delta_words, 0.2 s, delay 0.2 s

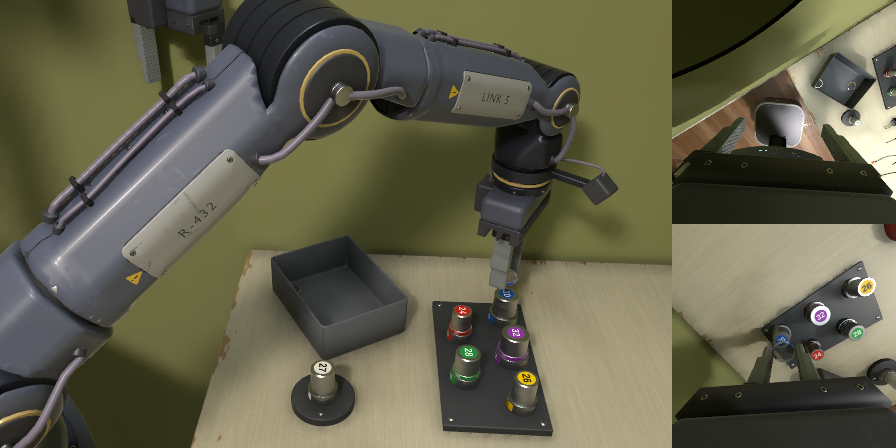R 207 497 665, 0 100 0, -54 0 -84, 32. L -180 300 771, 0 100 0, 78 0 -62, 110. Camera 586, 0 54 84, 100 0 0

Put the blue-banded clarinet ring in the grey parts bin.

R left 77 up 18 away 11 tipaway 0 close 32 L right 0 tipaway 0
